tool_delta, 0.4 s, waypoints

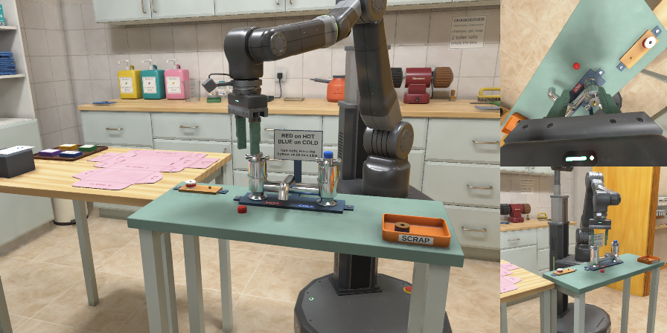R -10 206 903, 0 100 0, -46 0 89, 55. Camera 1175, -1 27 96, 100 3 0

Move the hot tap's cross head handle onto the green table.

R466522517500500500500
